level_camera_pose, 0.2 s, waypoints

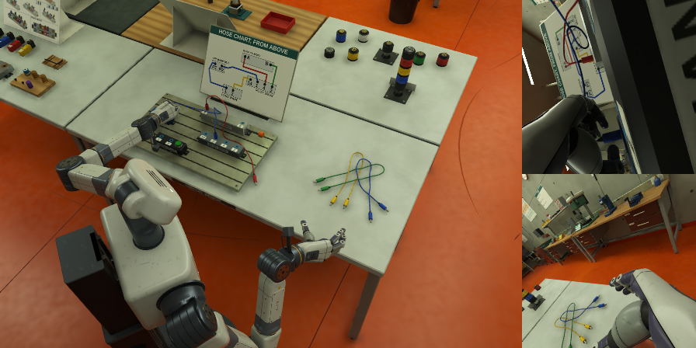R 140 1165 709, 22 38 90, 96 6 -27, 96, tips 15 -12 123, 21 106 124, 4 106 125, -13 107 122, -28 104 102. L -454 1328 1414, -27 41 87, -94 9 -33, 15, tips 18 -25 108, 17 -67 108, 6 -43 74, -10 -40 66, -21 -39 58. Base. Camera 1400, -3 78 62, 100 4 0
R535791427522538590596506473096t500500500i500500500m500500500r500500500l500500500 L386832603473541587406509467015t500500500i500500500m500500500r500500500l500500500 B500500500

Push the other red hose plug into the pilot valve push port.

L386832603473541587406509467013t499498498i499501500m499500501r499500503
